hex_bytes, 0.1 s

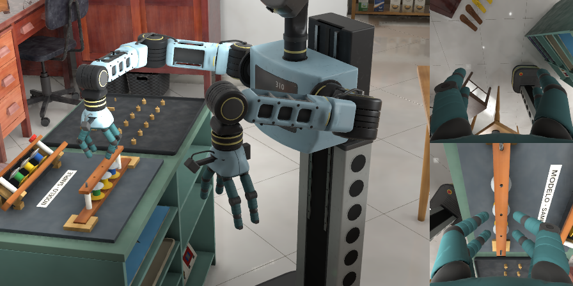R -340 804 1645, 0 100 1, -98 0 20, 38, tips 19 -27 130, 19 27 131, -19 27 131, -19 -27 131. L 11 673 1121, 0 100 0, -51 0 86, 112, tips 19 66 131, 19 -66 131, -19 -66 131, -19 66 131. Base. Camera 947, -1 43 90, 100 2 0

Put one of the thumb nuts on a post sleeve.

7F68027FE800800800A888008008008008008008008008008008008007FA8097F880080080000080080080080080080080080080080080080079B73B82D
